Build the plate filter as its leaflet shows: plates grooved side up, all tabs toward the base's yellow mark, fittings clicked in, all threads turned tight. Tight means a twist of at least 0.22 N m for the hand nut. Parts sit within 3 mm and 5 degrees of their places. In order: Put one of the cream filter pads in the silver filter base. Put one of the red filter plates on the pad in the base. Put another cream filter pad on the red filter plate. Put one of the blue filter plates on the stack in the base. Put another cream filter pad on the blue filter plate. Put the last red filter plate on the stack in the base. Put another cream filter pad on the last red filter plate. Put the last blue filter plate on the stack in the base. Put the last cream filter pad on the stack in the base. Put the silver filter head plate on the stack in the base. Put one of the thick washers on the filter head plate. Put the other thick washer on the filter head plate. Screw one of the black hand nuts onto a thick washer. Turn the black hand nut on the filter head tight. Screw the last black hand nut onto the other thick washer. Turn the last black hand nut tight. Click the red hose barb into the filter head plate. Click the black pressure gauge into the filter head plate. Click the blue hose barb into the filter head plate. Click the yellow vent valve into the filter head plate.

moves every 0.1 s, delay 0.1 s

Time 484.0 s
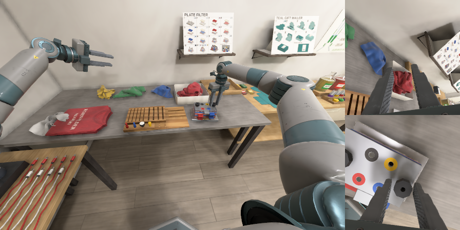C541 R572629424500600500592500540041e606556345 L409552425551535578543411512034e367558292 E482541

R500498499501425500500
R499498499501425500500
R500499499500425500500
R499498499500424500500
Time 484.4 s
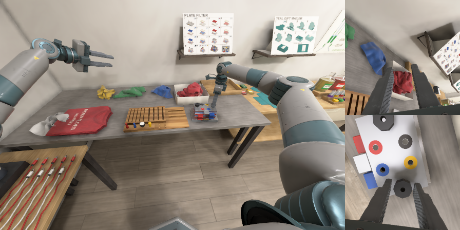C541 R572630424500600500531500595041e606556345 L409553425551535578543411512034e367558292 E482541

R499498499500424500500
R499499498500425500500
R500499498500425500500
R500499498501425500500
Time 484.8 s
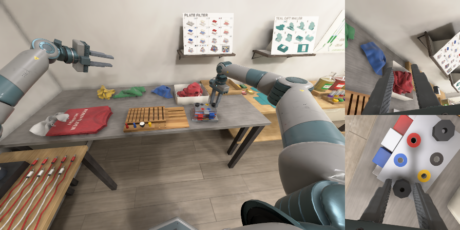C541 R572629424500600500449500586041e605557345 L409553425551535578543411512034e367558292 E482541

R500498499501425500500e496499503 Le503501503
R499498498501425500500
R499498499500438499500
R499498498500460499500
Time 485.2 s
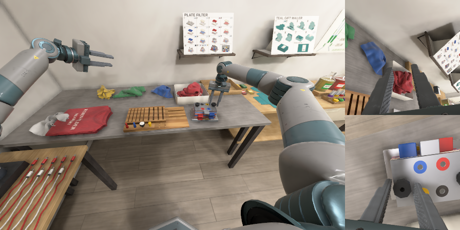C541 R572629424499600500402499519041e606556345 L409553425551535578543411512034e367557292 E482541

R500498499500481499478
hold
hold
hold
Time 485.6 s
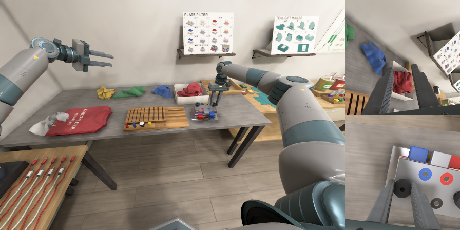C541 R572629424500600500400500494030e605556345 L409552425551535578543411512034e367557292 E482541

R499498499500513500500
R499498499500535500500
R499499499500556500500
R499499499500569500500
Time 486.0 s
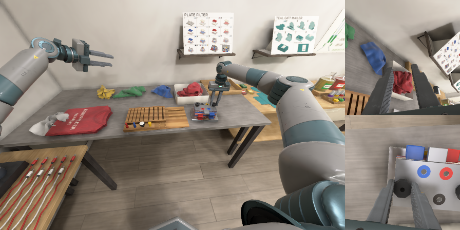C541 R572629424500600500401500515030e605556345 L409552425551535578543411512034e367557292 E482541

R499499499500574500500
R499499499500575500500e497499502
R499499498500575500500
R499499498500575500500
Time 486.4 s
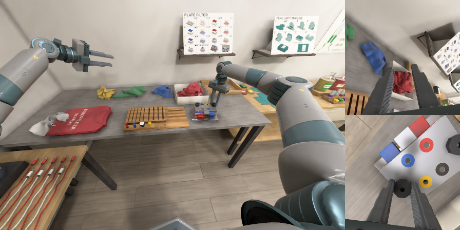C541 R572629424500600499443501582030e605557345 L409553425551535578543411512034e367558292 E482541

R499499498500575500500
R499499498500575500500
R499499498500575500500
R499499498500575500500e496498502 Le503501504
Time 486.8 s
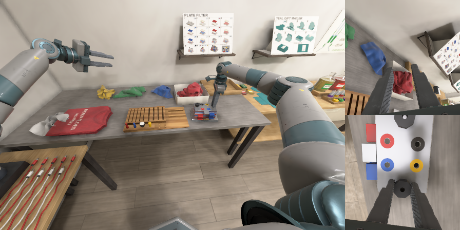C541 R572630424500600500523500597030e605557345 L409553425551535578543411512034e367558292 E482541

R499499498500575500500
R499499498500575500500
R499499498500576500500
R499499498500576500500
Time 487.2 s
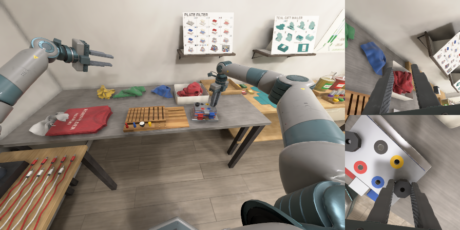C541 R572629424500600500588500547030e605555345 L409552425551535578543411512034e367557292 E482541

R499499498500575500500
R499499498500575500500
R499499498500575500500e495498502
R499499498500575500500
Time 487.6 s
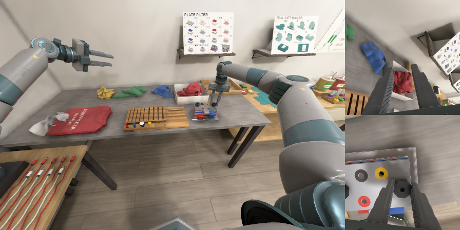C541 R572629424500600500594500465030e605555345 L409552425551535578543411512034e367557292 E482541

R499499498500575500500
R498499498500575500500
R498499498500575500500
R498499498500575500500
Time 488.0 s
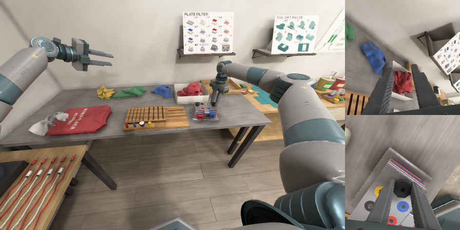C541 R572628424500600500536500407030e605554345 L409552425551535578543411512034e367557292 E482541

R498499498500575500500
R498499498500576500500
R498499498500563500500
R498498498500540500500
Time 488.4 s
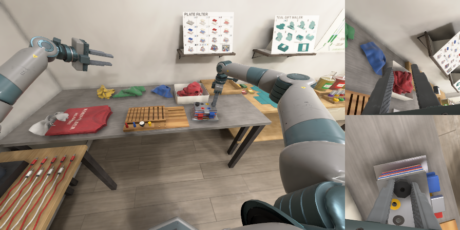C541 R572628424500600500454500411030e605554345 L409552425551535578543411512034e367557292 E482541

R498498498500519500500
hold
hold
hold
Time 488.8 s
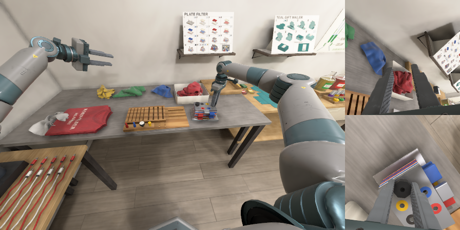C541 R572628424500600500433500426030e605554345 L409552425551535578543411512034e367557292 E482541

R498498499500499500511
Re494499503
hold
hold
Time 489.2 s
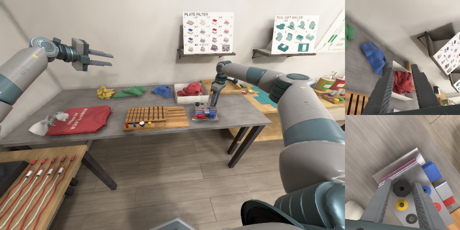C541 R572629424500600500434500425041e605554345 L409552425551535578543411512034e367557292 E482541

R500499498500496500500
R500499498500477500500
R500499498500454500500
R500498499501436500500
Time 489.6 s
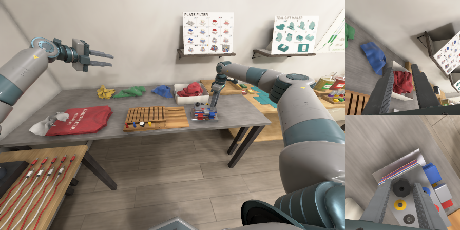C541 R572629424500600500443500418041e605554345 L409552425551535578543411512034e367557292 E482541

R500498499501428500500
R500498499500426500500
R499499498500425500500e495500503 Le503501503
R499499498500425500500
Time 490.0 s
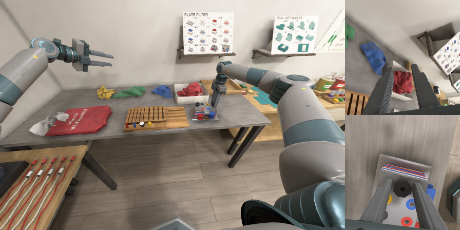C541 R572629424500600500519500402041e606555345 L409552425551535578543411512034e367557292 E482541

R499499498500425500500
R500498499500425500500
R500498499500425500500
R499498499501425500500
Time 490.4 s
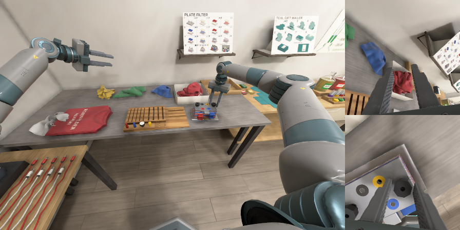C541 R572629424500600500586500449041e605555345 L409552425551535578543411512034e367557292 E482541

R499499498501425500500
R499499498501425500500
R500499498500425500500
R500498498500425500500e494500503
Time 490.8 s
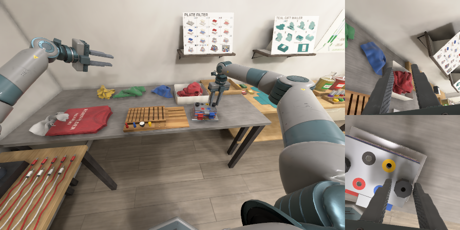C541 R572629424500600500595500530041e606556345 L409552425551535578543411512034e367557292 E482541

R500498499500425500500 Le505504504
R499498499500425500500
R499499499500424500500e494501502
R499498499500424500500
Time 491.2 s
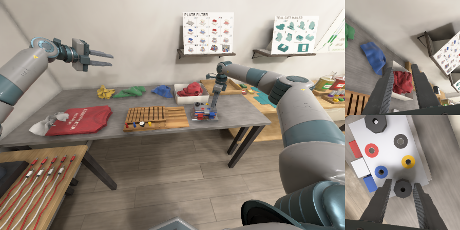C541 R572629424500600500541500591041e606556345 L409552425551535578543411512034e367557292 E482541

R500498499501425500500
R500499498501425500500
R500499498500425500500
R499498498500425499500
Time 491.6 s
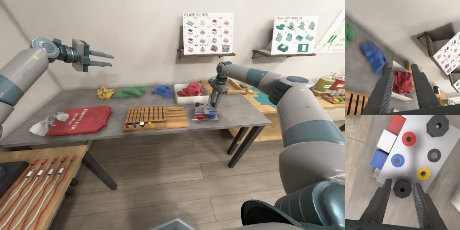C541 R572629424500600500458500591041e606556345 L409552425551535578543411512034e367558292 E482541

R499498498500425499500
R499498499500425500500
R500499499500429500500
R500499499500448500500e496499503
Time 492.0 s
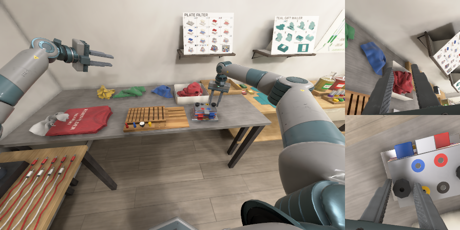C541 R572629424500600500404500529041e606557345 L409553425551535578543411512034e367558292 E482541

R499499498500471500478
hold
hold
hold
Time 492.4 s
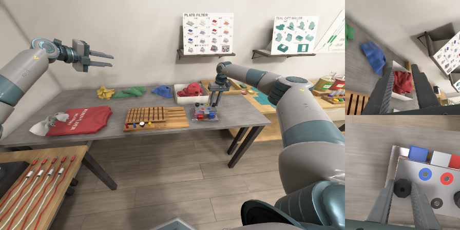C541 R572630424500600500400500494030e605557345 L409553425551535578543411512034e367558292 E482541

R499498498500503500500
R499498498500522500500
R499498498500544500500
R499498498500561500500
R499498498500569500500
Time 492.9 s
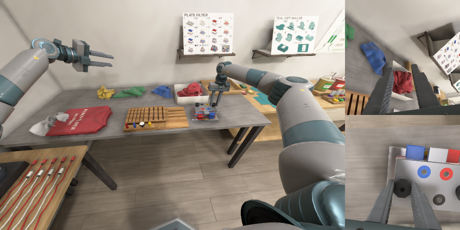C541 R572630424500600500401500513030e605557345 L409553425551535578543411512034e367558292 E482541

R499498498500571500500
R499498498500571500500
R499498498500571500500e495498503 Le503501503
R499498498500572500500
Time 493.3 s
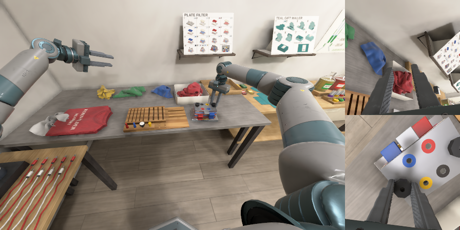C541 R572630424500600500439500579030e606557345 L409553425551535578543411512034e367558292 E482541

R499498498500572500500
R499498498500572500500
R499498498500571500500
R499498498500571500500
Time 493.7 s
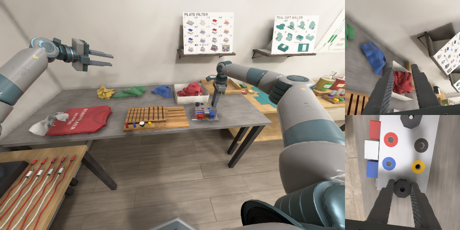C541 R572629424500600500515500599030e606555345 L409552425551535578543411512034e367557292 E482541

R499498498500572500500
R499498498500572500500
R499498498500572500500e495499502
R499498498500572500500
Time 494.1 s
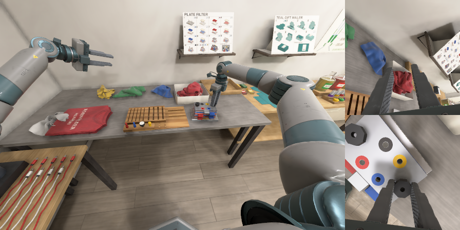C541 R572629424500600500582500558030e606556345 L409552425551535578543411512034e367557292 E482541

R499498498500572500500
R499498498500572500500
R499498498500571500500
R499498498500572501500e495498503
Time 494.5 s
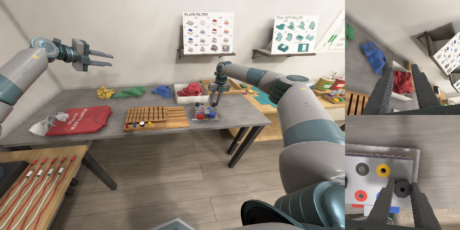C541 R572629424500600500598500481030e605555345 L409552425551535578543411512034e367557292 E482541

R499498498500572500500
R499498498500572500500
R498498498500572500500
R498498498500573500500
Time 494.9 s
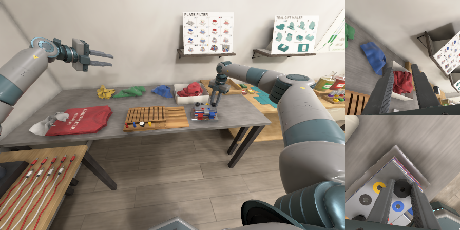C541 R572629424500600500555500417030e605554345 L409552425551535578543411512034e367557292 E482541

R498498498500573500500
R498498498500570500500
R499498498500551500500
hold
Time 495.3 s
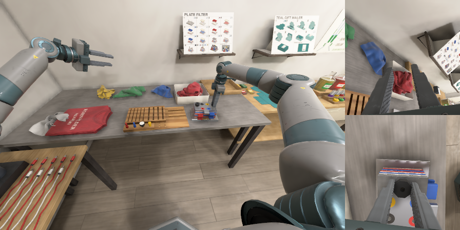C541 R572629424500600500480500402030e605554345 L409552425551535578543411512034e367557292 E482541

hold
hold
hold
hold
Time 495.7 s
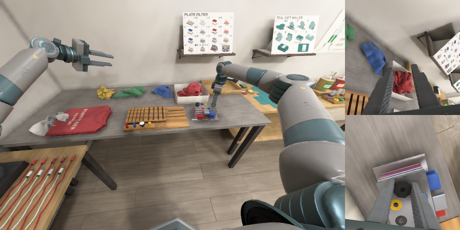C541 R572629424500600500457500410030e605554345 L409552425551535578543411512034e367557292 E482541

R498498498500502501513
hold
hold
R500499499
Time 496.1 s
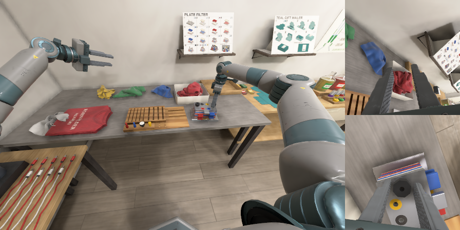C541 R572629424500600500456500410043e605555345 L409552425551535578543411512034e367557292 E482541

R500495499
R500488499501499500500
R495479498501495500493
R487470495502488500500
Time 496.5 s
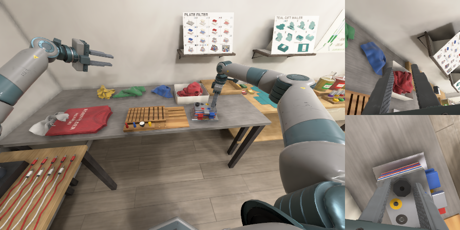C541 R572628424500600500455500410043e605554345 L409552425551535578543411512034e367557292 E482541

R472472491502480500500
R454481487503472500500e491490504
R439492484503467500500e485493507
R430501481503464500500
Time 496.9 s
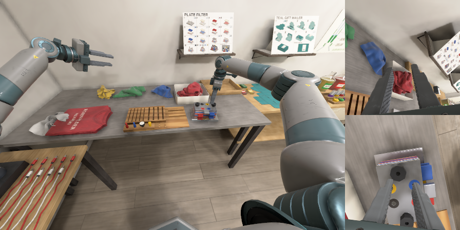C541 R565620422499600502473502404036e606551345 L409552425551535578543411512034e367557292 E482541

R426504480503464501500
R425506479503464501500
R425507479504464501500
R425507479504463501500
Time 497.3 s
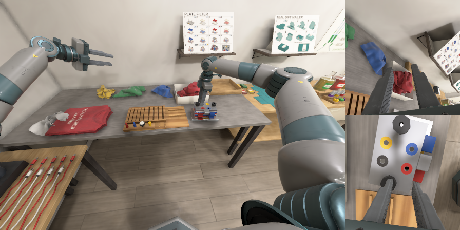C541 R542621416498600505513506401036e600549348 L409552425551535578543411512034e367557292 E482541

R425507479504463500500
R425507479504464499500
R425507479505464499500e455503516
R424506479506464499500e454501514
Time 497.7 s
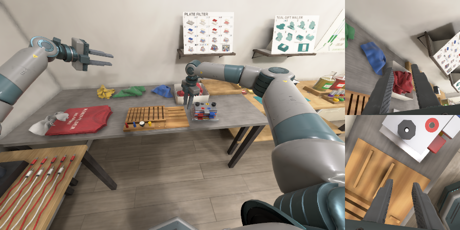C541 R518623410495600508552509415036e589551352 L409552425551535578543411512034e367557292 E482541

R425506479506464499500
R425507479506464499500
R425506479505464498500
R425507479506464498500
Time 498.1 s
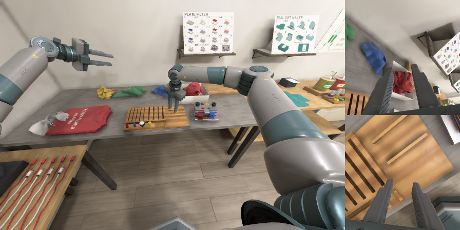C541 R493626403493599512581513443036e574551357 L409552425551535578543411512034e367557292 E482541

R425507479506464498500
R425507479507464498500
R426506480507464497500
R426506480507464496500
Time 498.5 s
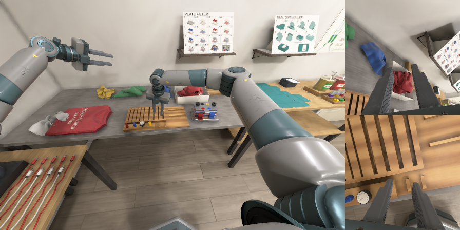C541 R469628397490598515597512481036e556553359 L409552425551535578543411512034e367557292 E482541

R426507480507464496500e433504494
R426507479508464496500
R427507479508465497500
R428506480508466497500
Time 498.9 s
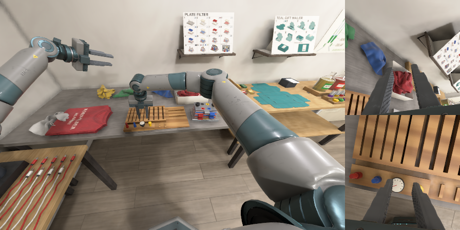C541 R445632390488598517597508522036e535554357 L409552425551535578543411512034e367557292 E482541

R438505483507471497500
R452503486505477498500
R470501491504485499500
R485500495502492500500
